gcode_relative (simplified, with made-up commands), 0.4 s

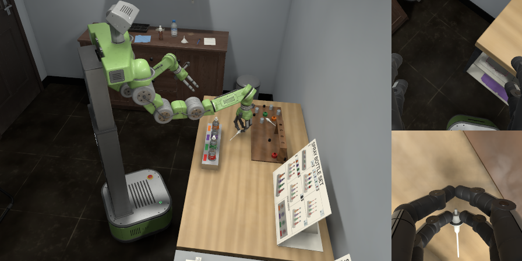R 643 -266 39, 0 1 -100, 43 -90 -1, 0, tips 18 -8 146, 18 5 146, -18 11 147, -18 -13 147. L 499 218 104, 58 9 -81, 15 -99 0, 126, tips 18 74 147, 18 -74 147, -18 -74 147, -18 74 147. Base. Camera -202 -1494 1254, 31 70 -65, 92 -39 2

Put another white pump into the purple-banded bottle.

T1 G91 G1 X-26.7 Y12.1 Z68.3 A-0.3 B-5.4 C-2.9 S0.0
T1 M100 (thumb) 0.0 -1.1 0.3
T1 M100 (index) 0.0 1.0 0.7
